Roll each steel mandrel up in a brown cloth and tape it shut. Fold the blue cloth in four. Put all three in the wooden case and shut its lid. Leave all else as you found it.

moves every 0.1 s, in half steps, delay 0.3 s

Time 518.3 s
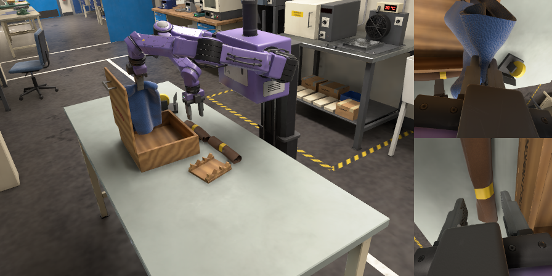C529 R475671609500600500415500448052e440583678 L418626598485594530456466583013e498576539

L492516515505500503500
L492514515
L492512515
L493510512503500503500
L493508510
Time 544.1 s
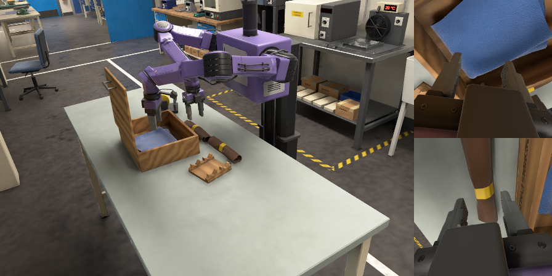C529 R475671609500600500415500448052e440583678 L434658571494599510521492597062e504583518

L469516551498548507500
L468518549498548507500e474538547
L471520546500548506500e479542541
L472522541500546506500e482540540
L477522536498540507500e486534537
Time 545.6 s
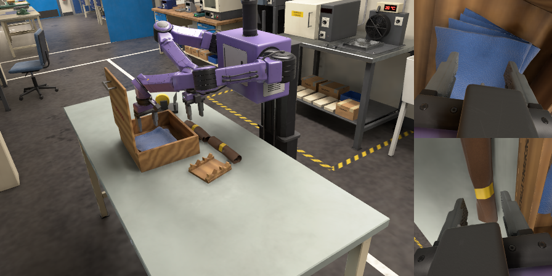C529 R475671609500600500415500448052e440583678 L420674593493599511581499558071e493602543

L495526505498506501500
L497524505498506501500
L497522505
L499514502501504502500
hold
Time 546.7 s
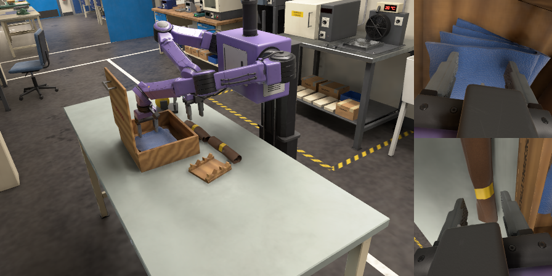C529 R475671609500600500415500448052e440583678 L418682595492599512585501553071e493607547

L500504500
L500508500
L502510499
L502510499
L502510499
L500512500
L500512500500498500497
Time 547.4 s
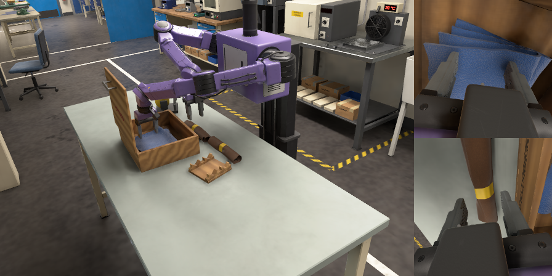C529 R475671609500600500415500448052e440583678 L419683595492599512585500553071e493608548

L500514500
L500512500
L500514500499500498500
L500498500500500500500
hold
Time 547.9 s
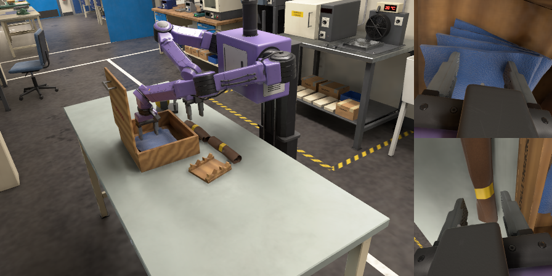C529 R475671609500600500415500448052e440583678 L419686595492599512585501553068e493609549

hold
L499500498500500500503
hold
hold
L500502500500500500497
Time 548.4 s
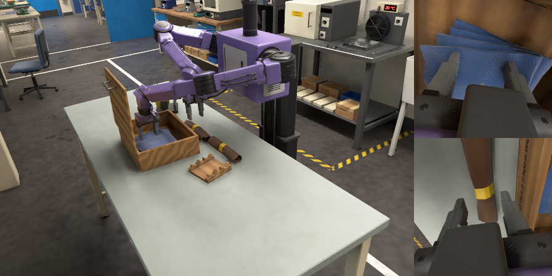C529 R475671609500600500415500448052e440583678 L419685595492599512585501553071e493609548

hold
hold
L502500501
L503500503499502498500
L504502505501504498500
L507502509501506498503
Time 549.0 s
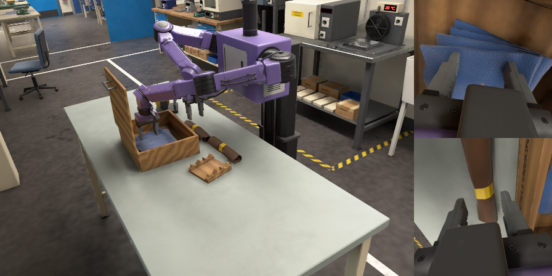C529 R475671609500600500415500448052e440583678 L419685595492599512585501553068e493609548

L507502510502508499500
L508502512500508500500
L507502510500508500497
L507502510
L507500509500504500500
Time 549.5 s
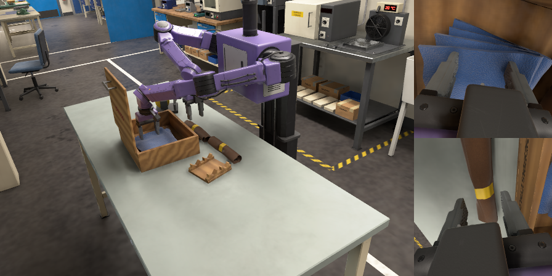C529 R475671609500600500415500448052e440583678 L420685596494599512587500549071e493609549

hold
hold
hold
hold
L500502500502500499503
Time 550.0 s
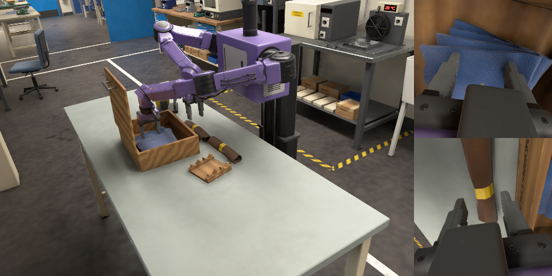C529 R475671609500600500415500448052e440583678 L421685598494599512588500547068e493608549

hold
L500502500
L500502500500500500497
hold
hold
hold
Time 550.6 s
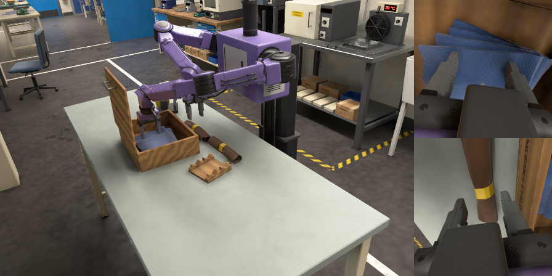C529 R475671609500600500415500448052e440583678 L421685598494599513588499547068e493609549

L500492500
L500484500
L499476498
L501472498
L503468497
L503464495498500501500
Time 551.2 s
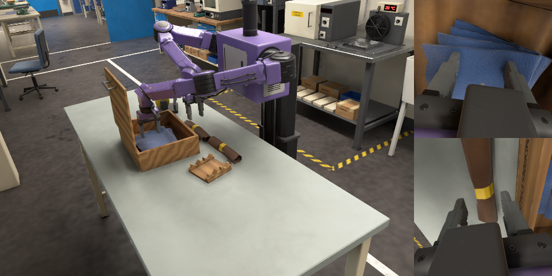C529 R475671609500600500415500448052e440583678 L421683598494599513588500547068e493607548

L506460492
L507456488e503474474
L513450480e504472462
L518442470499500498497e509468452
L527440457
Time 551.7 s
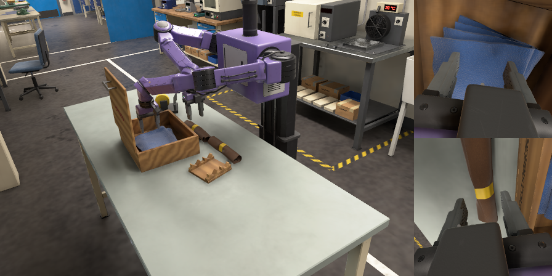C529 R475671609500600500415500448052e440583678 L422675596493599512588500547068e493602544

L535440446498500499497
L543448438497500497500
L549456432497500497497
L562462426496500495500e539462418
L574466423496498495497e549464411
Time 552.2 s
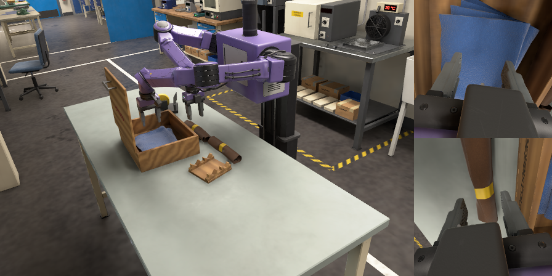C529 R475671609500600500415500448052e440583678 L427663587494599511588501547062e496593531

L588472421496498493500e558464411
L598478420496498493500e566468410
L604488427496498493500e568472418
L609496436495498491500e570478426
L614502447497498490500e571482434
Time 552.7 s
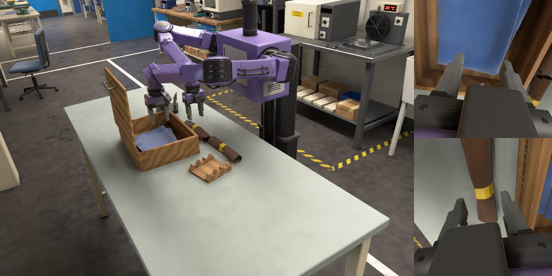C529 R475671609500600500415500448052e440583678 L443656571496600508588500548056e507585512

L619506458499498488497e572490438
L622508467499498488500
L623512478499498488500
L615514488499500490500
L609516496499500490500e550498471
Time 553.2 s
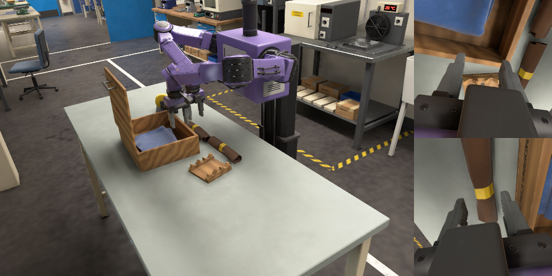C529 R475671609500600500415500448052e440583678 L467656560501600506587496549053e523581498

L599520503499498490500e539504476
L594524509e531508483
L582528512500498492500e524510483
L572530513
L558530515
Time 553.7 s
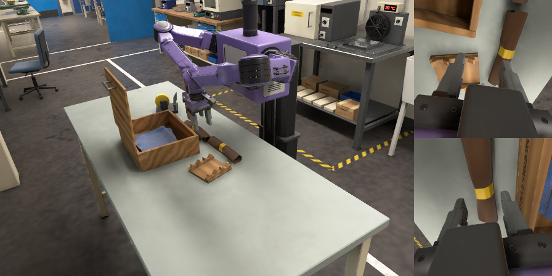C529 R475671609500600500415500448052e440583678 L490660559507600506586491550053e533581491

L546530514501498496500
L533532513
L526532511
L519530509
L516528506
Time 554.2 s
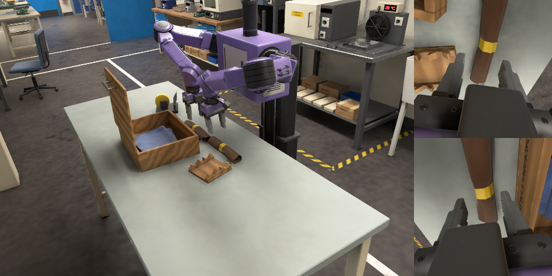C529 R475671609500600500415500448052e440583678 L502666562510599506585488551053e535583490

L512526505
L510522505
L505514503
L502508501
hold
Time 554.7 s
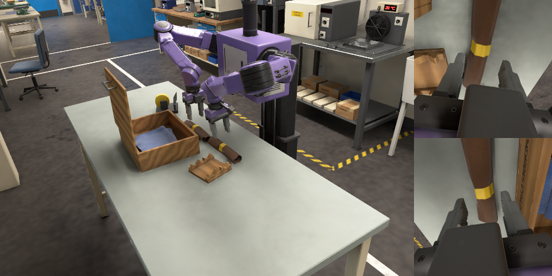C529 R475671609500600500415500448052e440583678 L505672563511599506585488551053e533586490

hold
hold
R498496501
R496494499500500500497
R494490500
R492488500
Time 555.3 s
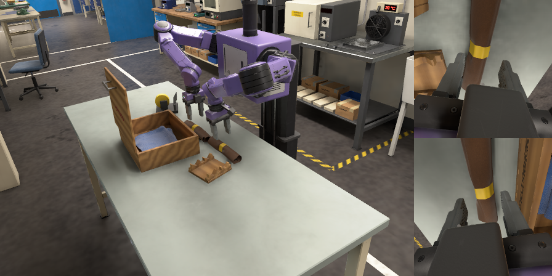C529 R475671609500600500415500448052e440583678 L506673563511599506585488551053e533586490

R489484499500500500497
R487480498500500500494
R483476499
R477474498
R471476500
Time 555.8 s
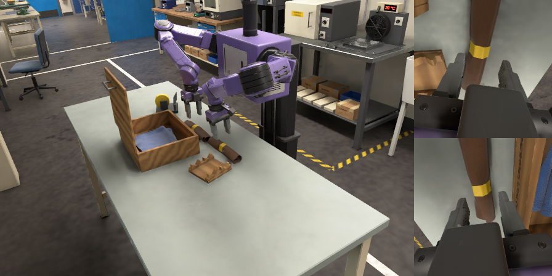C529 R473668609500600500415500448043e441581679 L506673563511599506585488551053e533586490

R465480500500502500500
R454482499
R446486499500502500497e505508526
R435488500 Le501506498
R430490501500502500500
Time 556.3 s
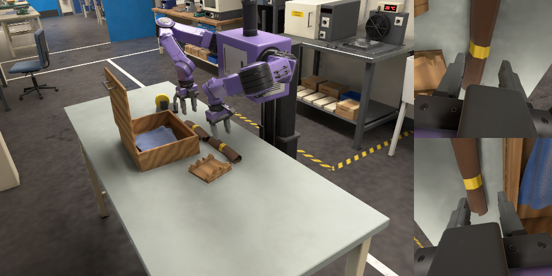C529 R467663609500600500414500449043e443579684 L506673563511599506585488551053e533586490

R425494501
R423498499500504500500
R418508498
R418520496e496518499
R424530497501502502500e493524496
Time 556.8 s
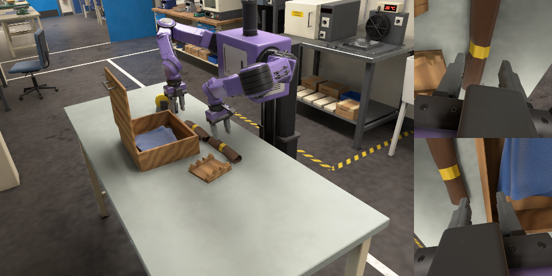C529 R452662609500600500414500450040e444581688 L506673563511599506585488551053e533587490

R435538498
R451542497501502502500
R470546498
R485550498
R491550498498502501500
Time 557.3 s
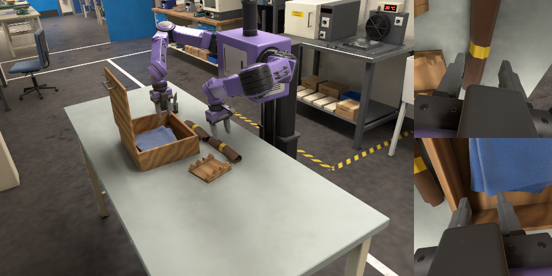C529 R436668608500600500413500451040e442586687 L505673563511599506585488551053e533587490

R494548500
R496542501
R500536500e496518493
R500528500e496520495
R502522499
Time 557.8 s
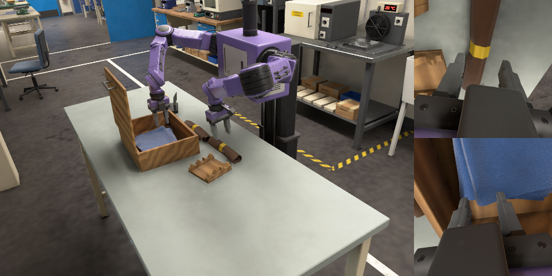C529 R434678608500600500412500452040e441590685 L506673563511599506585488551053e533587490

R500516500
R500514500
R500510500
R500508500
hold
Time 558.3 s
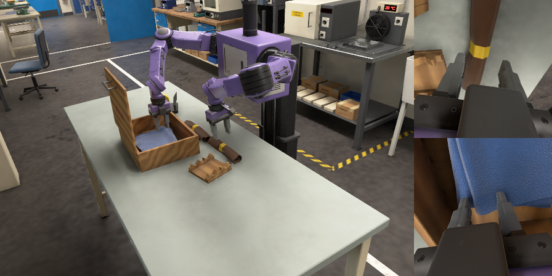C529 R434683608500600500412500452040e440593684 L506673563511599506585488551053e533587490

hold
hold
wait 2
R498498501500500500493
R498498499
R495498497500500500493
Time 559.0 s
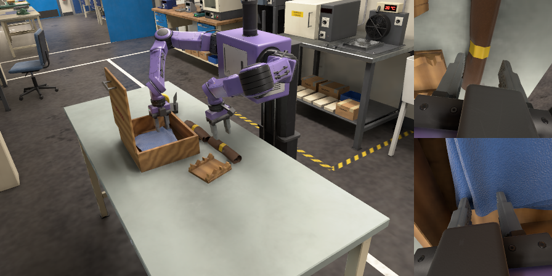C529 R434684608500600500412500452040e440593684 L506673563511599506585488551053e533587490

R495500497
R493500498500498500492
R493500498
R493500496500500500493
R495500495
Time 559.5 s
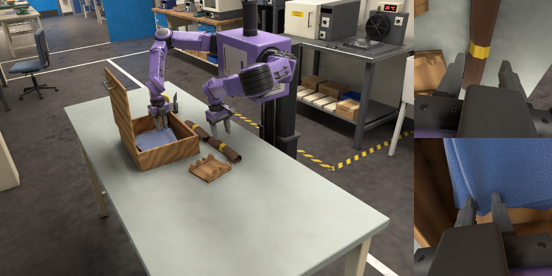C529 R433684607500600500412500452018e440593683 L506673563511599506585488551053e533587490

R495500497500500500495
R497500497
R498500499
R498500499
hold
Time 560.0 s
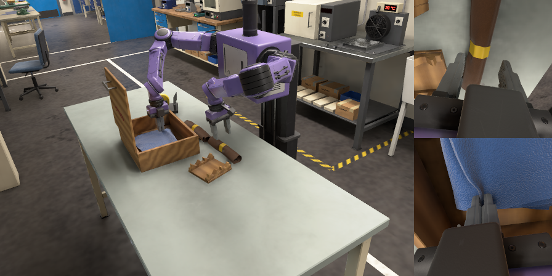C529 R432684607500600500413500451005e440593682 L506673563511599506585488551053e533587490

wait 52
R499496498
R500492500
R500484500
R501476502
R502472501
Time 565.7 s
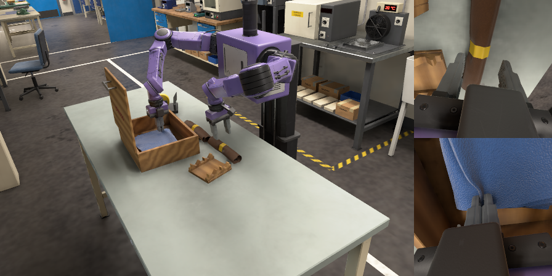C529 R432683606500600500413500451005e440593682 L506673563511599506585488551053e533587490

R502474501
R502482501
R500490500
hold
hold
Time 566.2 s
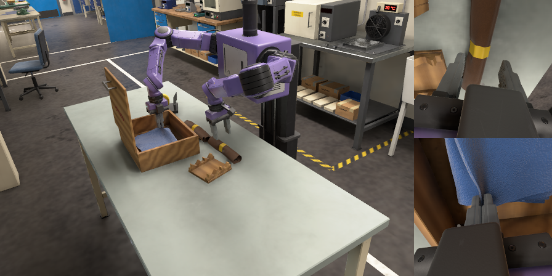C529 R432678607500600500413500451005e440590684 L506673563511599506585488551053e533587490

hold
R500496500502500499500
R500490500503500497500
R500484500503502495500
R500480500504502493500
R502478499504504493500e499498498
R502478499506504492500e499496496
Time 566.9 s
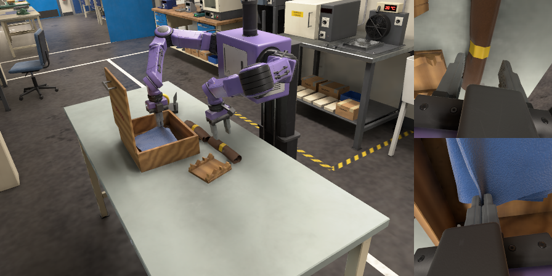C529 R432677607501600501413501451005e440589683 L506673563511599506585488551053e533587490

R504484501504504493500
R505488505504504493500
R508490506504506493500
R510492507504506493500
R513494509505506495500
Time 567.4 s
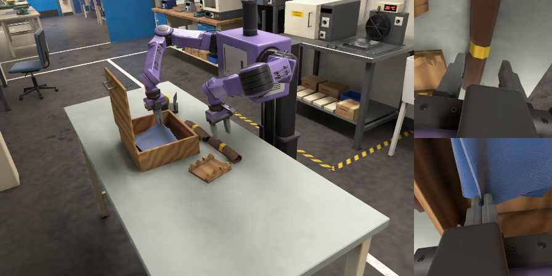C529 R432673607507600504412507454005e440588682 L506673563511599506585488551053e533587490

R513494509503506495500
R511496509503506495500
R508496506
R505498505501504498500
hold
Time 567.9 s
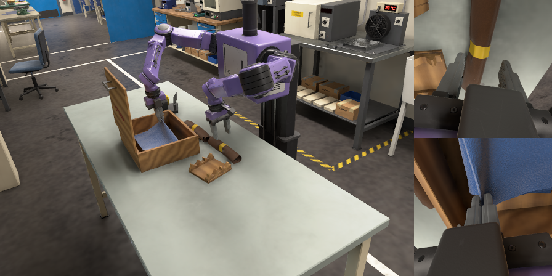C529 R434671608511599506410512458005e440587683 L506673563511599506585488551053e533587490

hold
hold
hold
hold
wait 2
R500504500498500501500
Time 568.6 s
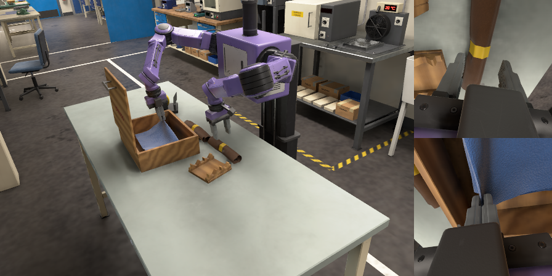C529 R435671609513599506409514460005e441587683 L506673563511599506585488551053e533587490

R500508500499500502500
R502514501497500505500
R502518501498500507500
R504524501496502507500
R504528501496502509500
R505530503495502510500
R505530503495500510500
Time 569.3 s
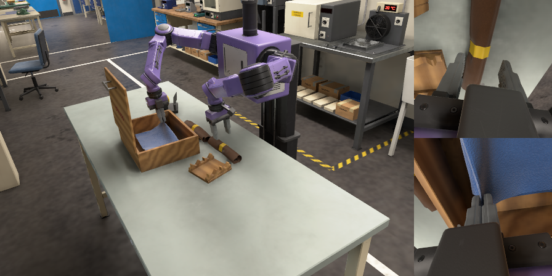C529 R436674609509599504409510460005e441588684 L506673563511599506585488551053e533587490

R505528503495500510500
R507524502494500508500
R507520504496502507500
R507514504497502505505
R507508504e502510506
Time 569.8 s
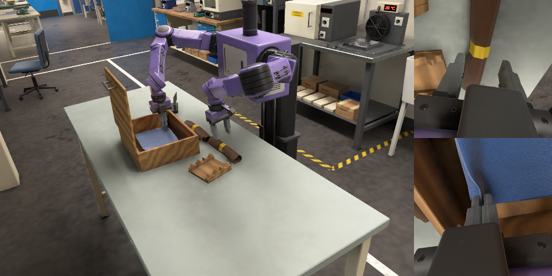C529 R437680610502600501408502460005e441590685 L506673563511599506585488551053e533587490

R509504504500500500513
R509502504500500500500
R509498504
R507494502
R505490503
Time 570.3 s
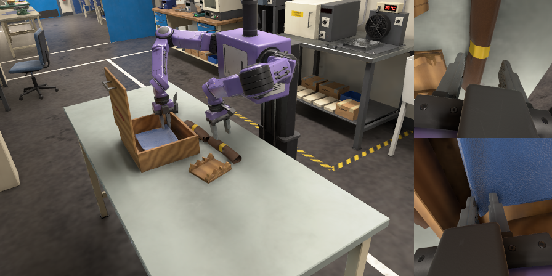C529 R438682610500600500408500461020e441591687 L506673563511599506585488551053e533587490

R502492501
hold
hold
hold
R500496500
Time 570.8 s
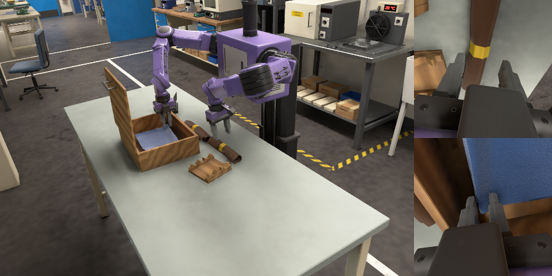C529 R439681611500600500408500461020e441591687 L506673563511599506585488551053e533587490

R500492500
R500490500
R500488500
R500484500500498500500
R502480499
R502476499
R502474499502498499506
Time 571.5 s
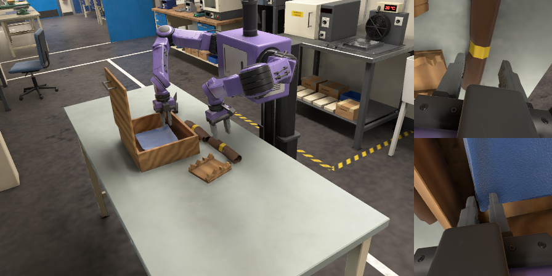C529 R439679611500600500408500461020e442590688 L506673563511599506585488551053e533587490

R500470500
R502466499502498499505
R506458498500498500500e505488511
R512452497500496500505
R524450495500494500500
